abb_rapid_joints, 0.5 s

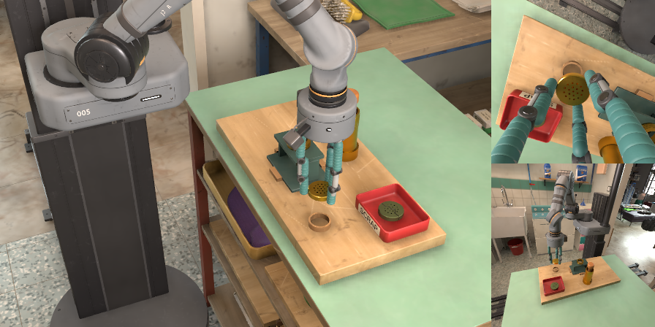R joints -15 -44 38 105 -11 43 -111, 405 355 123, -1 0 -100, -37 -93 1, 48. Torso joints 803. Base. Camera 1286 -115 962, -74 27 -62, 36 93 -2
MoveAbsJ [-14.5,-43.9,38.2,105.4,-10.7,42.7,-111.0], vmax, fine, tool0;
g_MoveTo 48.0;
Set_torso [803.4];
Set_base [0.0,0.0,0.0];

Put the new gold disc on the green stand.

MoveAbsJ [-17.3,-48.1,31.3,110.3,-11.4,45.3,-104.9], vmax, fine, tool0;
g_MoveTo 39.2;
Set_base [-0.2,0.0,0.0];
